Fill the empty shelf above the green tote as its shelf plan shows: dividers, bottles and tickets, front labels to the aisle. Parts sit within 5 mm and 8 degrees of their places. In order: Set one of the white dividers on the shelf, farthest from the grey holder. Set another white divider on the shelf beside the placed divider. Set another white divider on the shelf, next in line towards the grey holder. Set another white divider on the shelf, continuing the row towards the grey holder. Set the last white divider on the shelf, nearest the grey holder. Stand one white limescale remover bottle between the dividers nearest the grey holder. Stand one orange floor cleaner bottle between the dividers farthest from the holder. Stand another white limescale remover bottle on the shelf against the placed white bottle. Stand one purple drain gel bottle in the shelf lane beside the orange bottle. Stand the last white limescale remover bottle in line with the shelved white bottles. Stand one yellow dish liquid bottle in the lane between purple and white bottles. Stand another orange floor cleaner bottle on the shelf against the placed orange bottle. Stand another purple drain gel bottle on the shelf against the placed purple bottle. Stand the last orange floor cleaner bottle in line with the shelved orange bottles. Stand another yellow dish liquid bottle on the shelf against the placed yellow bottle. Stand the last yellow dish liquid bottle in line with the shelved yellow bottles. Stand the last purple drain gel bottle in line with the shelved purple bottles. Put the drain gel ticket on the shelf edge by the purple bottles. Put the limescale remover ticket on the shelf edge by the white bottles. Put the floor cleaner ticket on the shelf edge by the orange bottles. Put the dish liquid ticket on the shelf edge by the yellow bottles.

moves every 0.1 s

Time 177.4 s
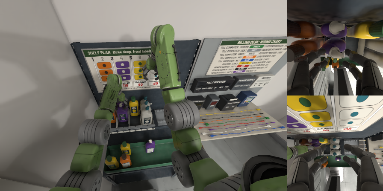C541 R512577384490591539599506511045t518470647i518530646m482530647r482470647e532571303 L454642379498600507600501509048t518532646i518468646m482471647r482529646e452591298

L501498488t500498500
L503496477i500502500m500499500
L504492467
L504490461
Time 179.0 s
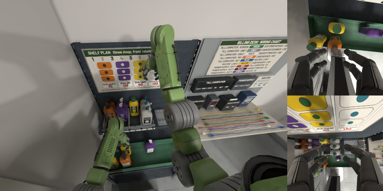C541 R512577384490591539599506511045t518470647i518530646m482530647r482470647e532571304 L461690319502599489598501520044t518530647i518470646m482470647r482529647e451621251

L503546475497498499500
L502536484498499499500
L501524491
L500513497
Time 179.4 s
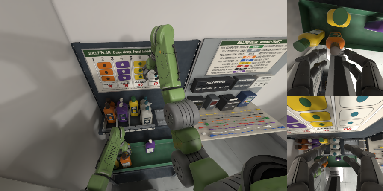C541 R512577385490591539599506511045t518470647i518530646m482530647r482470647e532571304 L461703314503599486598500522044t518530647i518470646m482470647r482529647e451627247

L500505499
hold
hold
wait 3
L500500500
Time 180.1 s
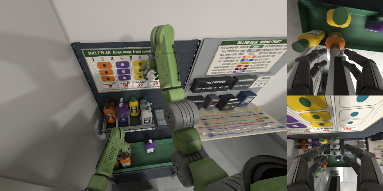C541 R512577385490591539599506511045t518470647i518530646m482530647r482470647e532571304 L461704314503599486598500522044t518530647i518470646m482470647r482529647e450628247

hold
hold
hold
L500508500500499500500t500495500i500505500m500505500r500495500
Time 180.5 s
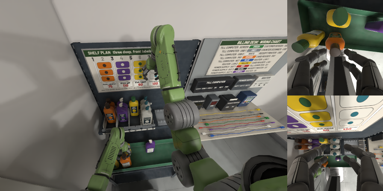C541 R512577384490591539599506511045t518470647i518530646m482530647r482470647e532571304 L461705314503599486598500522044t518530647i518470646m482470647r482529647e451628247

L500516500
L499522500t500495500i500505500m500505500r500495500
L499522501t500495500i500505500m500505500r500495500
L500517500t500495500i500505500m500505500r500495500
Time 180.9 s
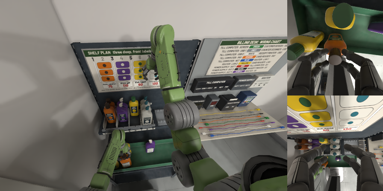C541 R512577385490591539599506511045t518470647i518530646m482530647r482470647e532571304 L461714314503599485597500523030t518523647i518477646m482477647r482523647e451631249

L500511499t500495500i500505500m500505500r500495500
L500505499t500495500i500505500m500505500r500495500
L500501499t500495500i500505500m500505500r500495500
Lt500495500i500505500m500505500r500495500
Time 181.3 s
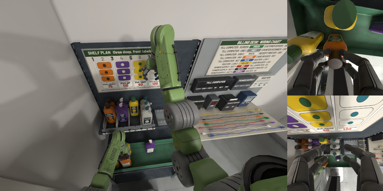C541 R512577384490591539599506511045t518470647i518530646m482530647r482470647e532571304 L461716314503599486597500522018t518516646i518483646m482482647r482517647e451632249

Lt500495500i500505500m500505500r500495500
Lt500498500i500505500m500505500r500498500
L500500499t500501500i500502500m500500499r500500499
Lt500491496i500512495m500514494r500486494
L500498499t500482491i500523488m500525487r500474487
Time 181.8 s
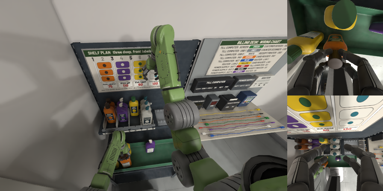C541 R512577385490591539599506511045t518470647i518530646m482530647r482470647e532571304 L461716314503599486597500522012t518514646i518486646m482485646r482515646e451632249

L500489499t500476488i500531482m500533482r500466482
L501477500500499500500
L501462502500495499500t499480490i500531482r500470483
L501450504499490499500
